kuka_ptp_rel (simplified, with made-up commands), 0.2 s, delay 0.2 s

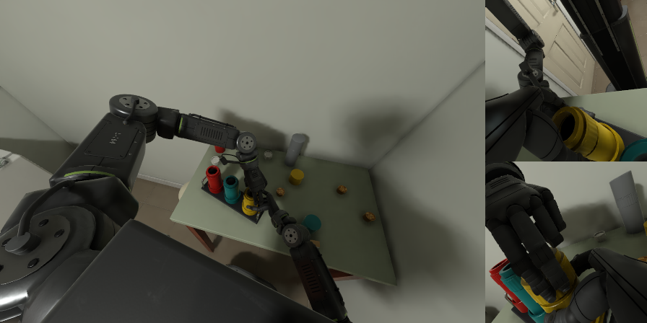R joints -3 11 -37 100 53 -24 29, 391 105 91, -8 94 -34, 100 8 0, 51, tips 13 6 105, 20 70 105, 5 70 105, -8 34 48, -18 35 43. L joints 84 42 -111 101 120 -58 -88, 392 106 134, 0 0 -100, 65 76 0, 68, tips 13 1 105, 20 -80 105, 5 -80 105, -8 -34 53, -18 -33 47. Torso joints 873. Base. Head 23 52. Camera 123 30 676, 57 24 -78, 39 -92 0

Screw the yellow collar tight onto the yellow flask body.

R: PTP_REL {A1 0.01, A2 -0.05, A3 0.04, A4 0.01, A5 -0.08, A6 -0.08, A7 0.06}
R: GRIP(36.6)
R: SET_thumb({thumb_x 1.4, thumb_y 0.4, thumb_z 0.0})
R: SET_ring({ring_x 0.1, ring_y 0.9, ring_z -0.8})
L: PTP_REL {A1 4.02, A2 1.55, A3 -6.27, A4 6.35, A5 -22.66, A6 9.69, A7 34.39}
L: GRIP(67.7)
L: SET_little({little_x 0.7, little_y -0.4, little_z 2.7})
